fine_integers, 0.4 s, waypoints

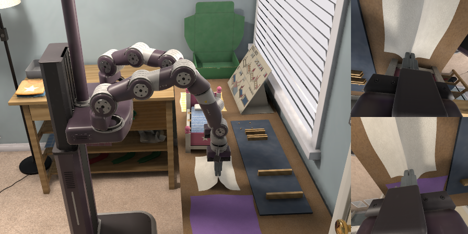R 504 -234 829, 0 0 -100, 100 -7 0, 2. L 517 -57 828, 0 0 -100, -100 6 0, 2. Base. Camera 241 -1549 1876, 6 86 -50, 100 -8 -2
50414,-23443,82895,22954,21396,10,197,51734,-5680,82792,-21449,22888,1,197,0,0,0

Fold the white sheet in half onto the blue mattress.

50357,-23461,86605,22780,21230,312,155,51700,-5637,86470,-21322,22734,-382,86,0,-3,1
